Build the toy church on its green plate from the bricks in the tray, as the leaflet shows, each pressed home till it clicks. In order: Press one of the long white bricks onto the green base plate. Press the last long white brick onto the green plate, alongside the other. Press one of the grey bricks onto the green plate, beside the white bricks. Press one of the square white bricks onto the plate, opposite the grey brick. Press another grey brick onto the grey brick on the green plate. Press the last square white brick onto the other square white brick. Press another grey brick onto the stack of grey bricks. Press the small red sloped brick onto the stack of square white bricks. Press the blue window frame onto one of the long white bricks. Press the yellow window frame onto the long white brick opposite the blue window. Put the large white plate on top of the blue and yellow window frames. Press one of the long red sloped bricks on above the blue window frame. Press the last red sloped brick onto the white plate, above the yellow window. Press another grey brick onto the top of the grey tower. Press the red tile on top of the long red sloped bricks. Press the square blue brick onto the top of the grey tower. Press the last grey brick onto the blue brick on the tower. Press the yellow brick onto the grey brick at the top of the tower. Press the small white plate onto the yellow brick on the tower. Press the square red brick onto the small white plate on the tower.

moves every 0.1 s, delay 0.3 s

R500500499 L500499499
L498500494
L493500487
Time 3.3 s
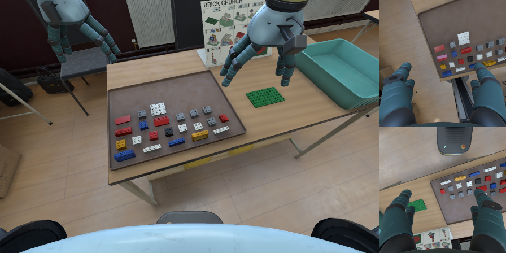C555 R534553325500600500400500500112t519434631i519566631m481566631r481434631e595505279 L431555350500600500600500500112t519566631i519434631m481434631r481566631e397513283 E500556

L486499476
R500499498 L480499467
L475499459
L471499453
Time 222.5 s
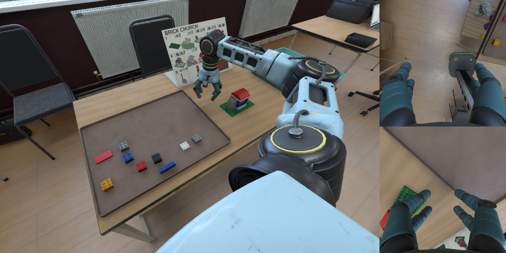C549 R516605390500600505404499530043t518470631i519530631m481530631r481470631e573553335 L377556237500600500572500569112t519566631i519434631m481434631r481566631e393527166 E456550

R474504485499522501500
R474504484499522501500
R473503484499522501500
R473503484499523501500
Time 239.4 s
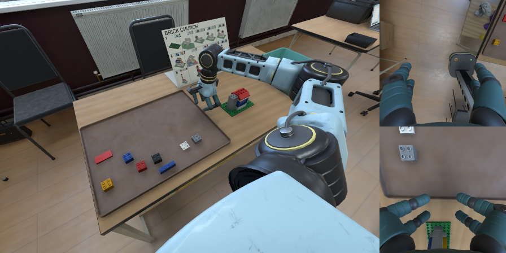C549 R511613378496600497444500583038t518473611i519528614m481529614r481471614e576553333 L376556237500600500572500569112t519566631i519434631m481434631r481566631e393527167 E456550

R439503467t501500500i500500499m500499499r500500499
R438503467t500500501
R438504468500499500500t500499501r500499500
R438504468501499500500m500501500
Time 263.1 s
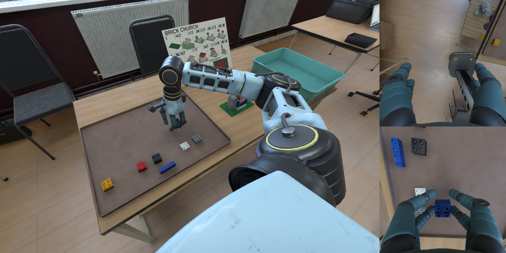C549 R483611355493600496442499582022t519481631i519519631m481521631r481478632e561564339 L377556237500600500572500569112t519566631i519434631m481434631r481566631e393527166 E456550

R556491535
R556492536500501499500r500517494
R556492536m500483494r500518494
R557492535501501499500
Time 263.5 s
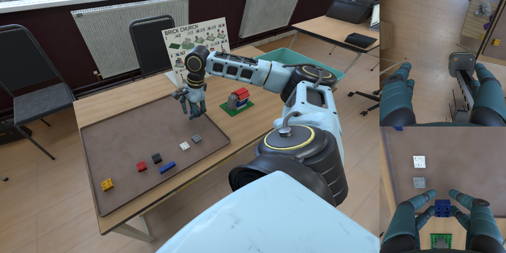C549 R505609369493600495443500582022t519481631i519519631m481521631r481479632e576553333 L376556237500600500572500569112t519566631i519434631m481434631r481566631e393527166 E456550

R556491535m500482494
R554491534501501499500r500519493
R551492532
R545495527m500481493r500520493
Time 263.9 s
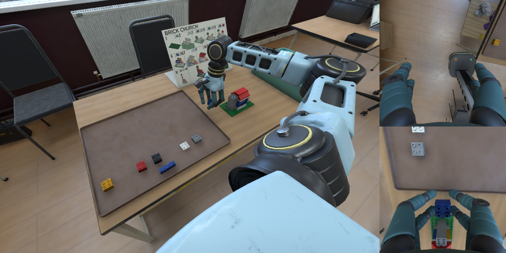C549 R521606380493600495444500583022t519481631i519519631m481521631r481479632e581548330 L376556237500600500572500569112t519566631i519434631m481434631r481566631e393527166 E456550

R537498522
R526504514
R515508508m500480493r500521493
R507508503r500521492
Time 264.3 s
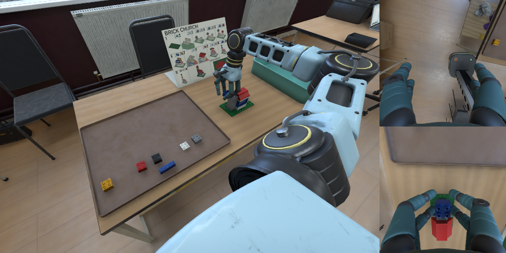C549 R539604391493600495444500583022t519481631i519519631m481521631r481479632e582546328 L376556237500600500572500569112t519566631i519434631m481434631r481566631e392527166 E456550

hold
R500501499500501500500m500479492
Rr500522492
Rm500478492
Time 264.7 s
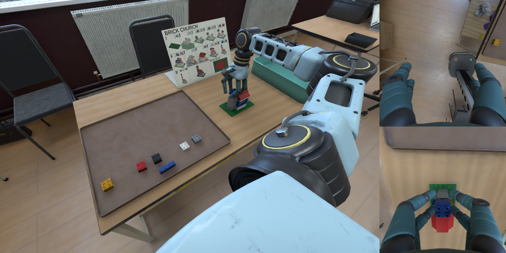C549 R546606395494600495444500583022t519481631i519519631m481521631r481479632e582547328 L376556237500600500572500569112t519566631i519434631m481434631r481566631e392527166 E456550

Rr500522491
Rr500523491
hold
R499499498m500477491
Rr500524491
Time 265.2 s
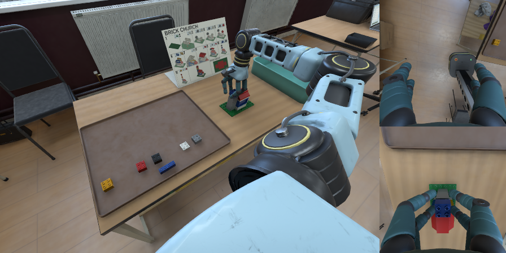C549 R546606395494600495445500584022t519481631i519519631m481521631r481479632e582547329 L376556237500600500572500569112t519566631i519434631m481434631r481566631e392527166 E456550

R499499498m500476491r500524490
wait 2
Rm500475490r500525490
hold
R501500499501500500500
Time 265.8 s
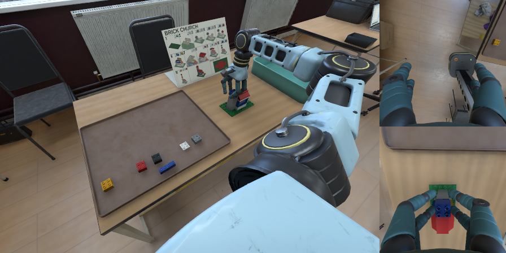C549 R545606395494600495445500584022t519481631i519519631m481521631r481479632e582547329 L376556237500600500572500569112t519566631i519434631m481434631r481566631e392527166 E456550

R503501500501500501500r500525489
R504502500m500474489r500526489
R503502499
R502503499
Rm500473489
R500502499r500527488
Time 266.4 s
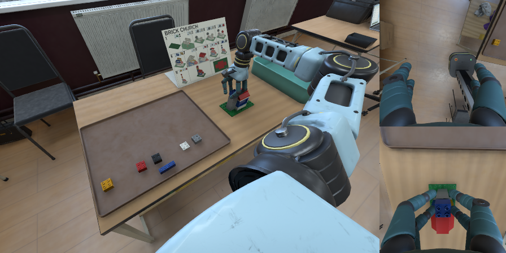C549 R546607395493600496445499584022t519481631i519519631m481521631r481479631e582546328 L376556237500600500572500569112t519566631i519434631m481434631r481566631e392527166 E456550

hold
Rm500472488
hold
Rr500528488
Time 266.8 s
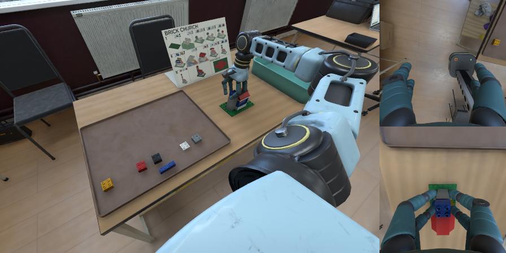C549 R546608395493600496445499584022t519481631i519519631m481521631r481479631e583546328 L376556237500600500572500569112t519566631i519434631m481434631r481566631e393527166 E456550

hold
Rm500471487r500528487
R501502499
R501503499r500529487
R501505499m500470487
R500506499
R500508499r500529487
R501509499m500470486
Rm500469486r500530486
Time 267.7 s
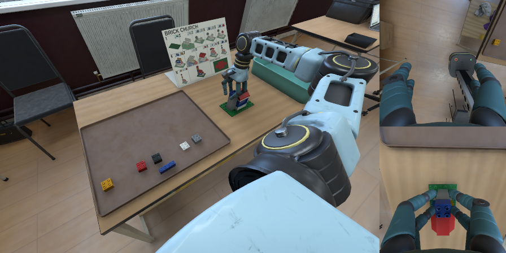C549 R546608396493600497445499584022t519481631i519519631m481521631r481480631e583546329 L376557237500600500572500569112t519566631i519434631m481434631r481566631e393527167 E456550

hold
hold
Rm500468485
hold
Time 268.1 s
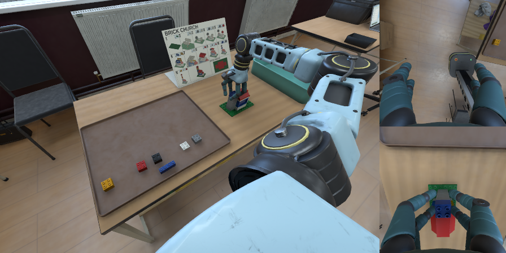C549 R547609396493600497445499584022t519481631i519519631m481521631r481480631e583547329 L376557237500600500572500569112t519566631i519434631m481434631r481566631e393527167 E456550

Rr500530486
Rt500488500i500512500m500479490r500519491
R500503500t500476500i500524500m500493495r500505496
R500502500t500476500i500525500m500499497r500498498
R501499500i500517500m500503499r500494500
R501498499m500508501r500490501
Rm500512501r500487501
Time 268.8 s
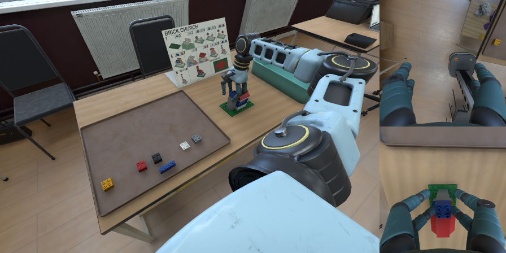C549 R546609396494600497445499584052t519465632i519533631m481522630r481479630e583547329 L376557237500600500572500569112t519566631i519434631m481434631r481566631e393527167 E456550

Rm500517502r500483501
Rm500516501r500485501
Rm500512501
Rm500507500r500494500
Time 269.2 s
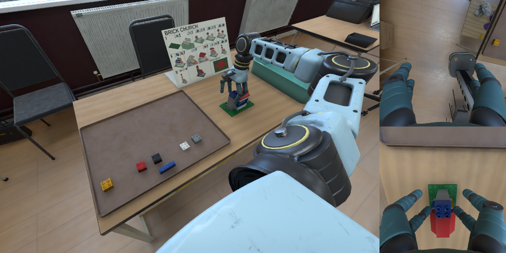C549 R546609395493600496445499584074t519455631i519545631m481530630r481468630e582547328 L376556237500600500572500569112t519566631i519434631m481434631r481566631e392527166 E456550

R500498499t500506500i500495500m500493500r500507500
R500489499t500512500i500489500m500488500r500512500
R499478497t500512500i500489500r500512500
R493468490501500500500t500510500i500489500m500495500r500505500
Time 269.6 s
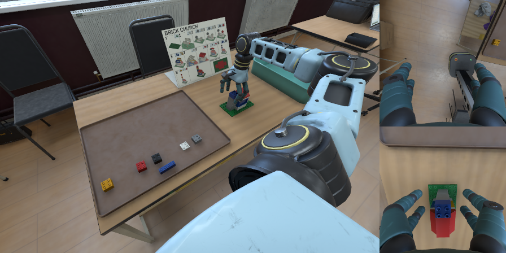C549 R546609395493600496445499584074t519455631i519545631m481544631r481456631e582547328 L376556237500600500572500569112t519566631i519434631m481434631r481566631e392527166 E456550

R485466481501500499500t500505500i500495500m500496500r500505500
R474479468502500497500t500501500i500499500m500498500r500502500
R465497458502499496500t500506498i500492498m500489498r500510498e509493491
R460514451502499495500t500501500i500499500m500499500r500501500
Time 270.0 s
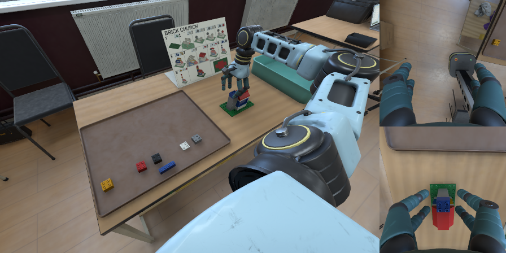C549 R545602394493600497445499584049t519468631i519533631m481533631r481467631e583545327 L376556237500600500572500569112t519566631i519434631m481434631r481566631e392527166 E456550

R458524449502499495500i500499500
R459529449503500495500r500498501
R459530449503500495500m500502500r500499500
R460530450503499495500
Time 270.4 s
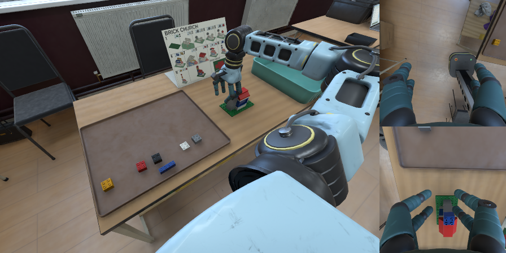C549 R534601381499600500444499583042t519471631i519529631m481528631r481472631e586542325 L376556237500600500572500569112t519566631i519434631m481434631r481566631e392527167 E456550

R461528452502499496500
R465525457502499497500
R471522463
R478518472
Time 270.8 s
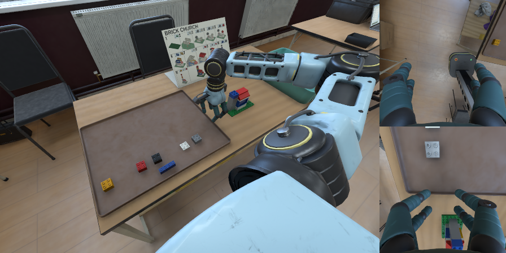C549 R520611364506600504444500583044t519470631i519530631m481530631r481470631e585544326 L376556237500600500572500569112t519566631i519434631m481434631r481566631e393527167 E456550

R485514480
R492509489
hold
R499501498
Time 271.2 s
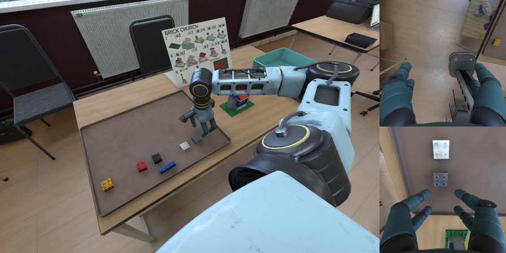C549 R510619353508600506444500583044t519470631i519530631m481530631r481470631e580551331 L376556237500600500572500569112t519566631i519434631m481434631r481566631e393527167 E456550

R500500499
hold
hold
hold
hold
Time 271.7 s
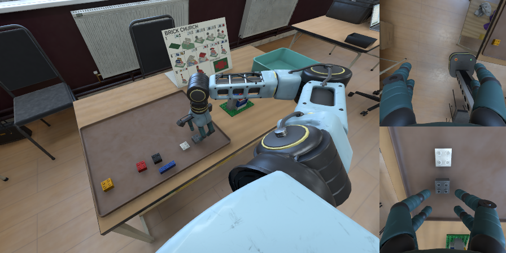C549 R508621351507600505443500583044t519470631i519530631m481530631r481470631e578553332 L376556237500600500572500569112t519566631i519434631m481434631r481566631e393527167 E456550

R502500500
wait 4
R500506499
R501512499
R501516499
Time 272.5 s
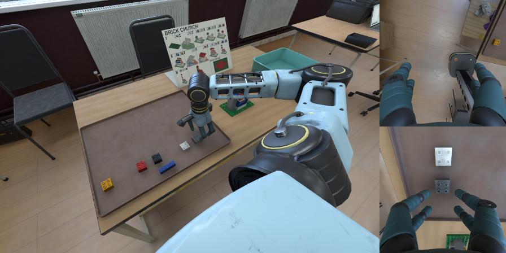C549 R509621351507600505444500583044t519470631i519530631m481530631r481470631e578553332 L376556237500600500572500569112t519566631i519434631m481434631r481566631e393527167 E456550

R501516499
R501514499
R500511499
hold
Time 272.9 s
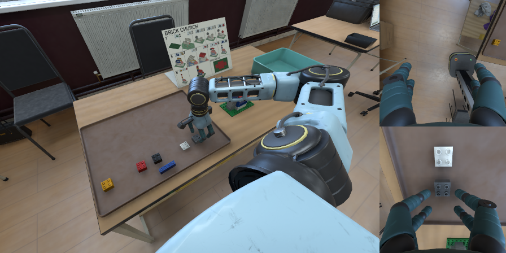C549 R509625351508600505444500583044t519470631i519530631m481530631r481470631e578554332 L376556237500600500572500569112t519566631i519434631m481434631r481566631e393527167 E456550

hold
hold
R501500499
hold
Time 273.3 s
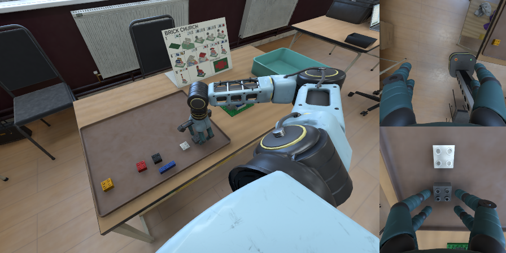C549 R509628351507600505443500582044t519470631i519530631m481530631r481470631e577556332 L376556237500600500572500569112t519566631i519434631m481434631r481566631e393527167 E456550

hold
Rt500511500i500489500m500489500r500511500
Rt500509498i500488497m500488497r500512497
Rt500504500i500496500m500496500r500503500
Rt500501500m500496500r500504500
Rt500512497i500484496m500485496r500515496
Rt500524490i500465483m500467484r500533484
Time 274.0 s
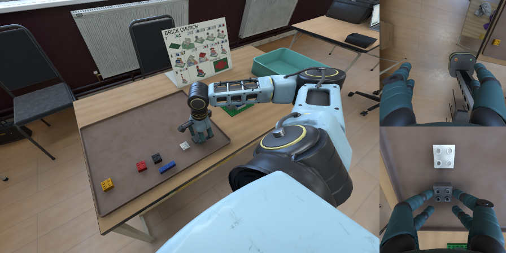C549 R509628351507600505443500583030t519477631i519523631m481523631r481477631e578556332 L376556237500600500572500569112t519566631i519434631m481434631r481566631e393527167 E456550

Rt500531483i500455471m500460473r500540473
Rt500526488i500461478m500476485r500523485
R500496499t500520491i500466483m500486492r500514492
R500489499t500517494i500470486m500490495r500510495
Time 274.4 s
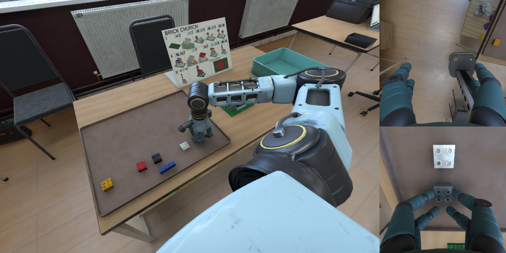C549 R509628351507600505443500583026t519480630i519522631m481508626r481492626e578556332 L376556237500600500572500569112t519566631i519434631m481434631r481566631e393527167 E456550

R501482499t500515495i500473489m500493497r500507497
R501476500t500513496i500475490m500494498r500506498
R501478499t500513496i500477491m500496498r500504498
R501485500t500511496i500479492m500497499r500502499
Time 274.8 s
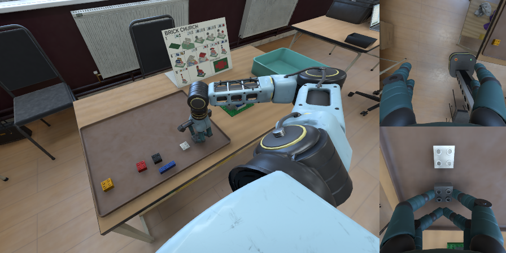C549 R509627351507600505444500583025t519481630i519522631m481506625r481495625e578555332 L376556237500600500572500569112t519566631i519434631m481434631r481566631e393527167 E456550

Ri500481493m500499499r500501499
Rt500510497i500483494m500500499r500500499
Rt500509497m500501500r500500501
R500500499t500510497i500482494m500499500r500501500
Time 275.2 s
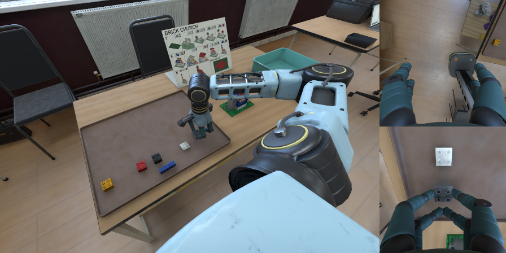C549 R509620351507600506444500583026t519480630i519522631m481506626r481494626e579553331 L376556237500600500572500569112t519566631i519434631m481434631r481566631e393527167 E456550

R501499500t500515494i500475489m500492496r500508496
R505495504t500525489i500462478m500479487r500521486
R510489510t500530485i500456471m500473481r500527481
R518485519t500532484i500454469m500472480r500528480
R526483527r500527480
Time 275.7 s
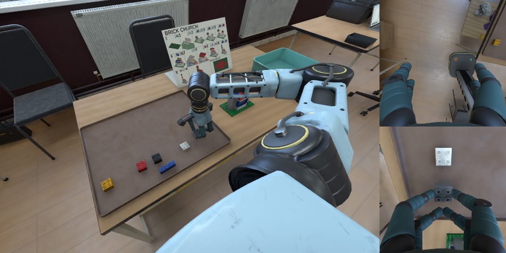C549 R509620351507600505443500582025t519480630i519522631m481506625r481494626e579553331 L376556237500600500572500569112t519566631i519434631m481434631r481566631e393527167 E456550

R533482535
R538481540t500531484
R540480543501501500500
R541479544
